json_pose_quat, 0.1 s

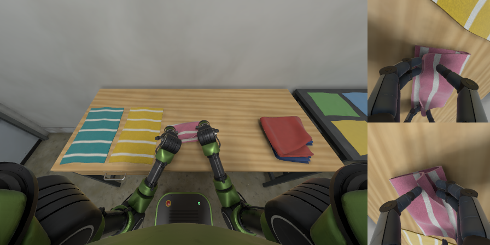R 515 -112 840, 29 0 -96, -95 10 -29, 27, tips 0 -23 145, 12 22 146, -12 22 146. L 476 72 842, 29 0 -96, 93 22 28, 28, tips 0 23 145, 12 -22 146, -12 -22 146. Base. Head 0 54. Camera 105 0 1534, 58 0 -81, 0 -100 0
{"right": {"position": [0.515, -0.112, 0.840], "rotation": [0.111, -0.663, 0.734, -0.098], "gripper": 0.027, "thumb": [0.000, -0.023, 0.145], "index": [0.012, 0.022, 0.146], "middle": [-0.012, 0.022, 0.146]}, "left": {"position": [0.476, 0.072, 0.842], "rotation": [0.115, 0.618, 0.772, 0.091], "gripper": 0.028, "thumb": [0.000, 0.023, 0.145], "index": [0.012, -0.022, 0.146], "middle": [-0.012, -0.022, 0.146]}, "base": [0.000, 0.000, 0.000], "head": [0.001, 0.950]}

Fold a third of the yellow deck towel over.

{"right": {"position": [0.504, -0.111, 0.841], "rotation": [0.054, -0.669, 0.740, -0.050], "gripper": 0.041, "thumb": [0.000, -0.030, 0.146], "index": [0.012, 0.029, 0.147], "middle": [-0.012, 0.029, 0.147]}, "left": {"position": [0.465, 0.071, 0.844], "rotation": [0.059, 0.624, 0.778, 0.046], "gripper": 0.041, "thumb": [0.000, 0.029, 0.146], "index": [0.012, -0.028, 0.147], "middle": [-0.012, -0.029, 0.147]}, "head": [-0.002, 0.950]}
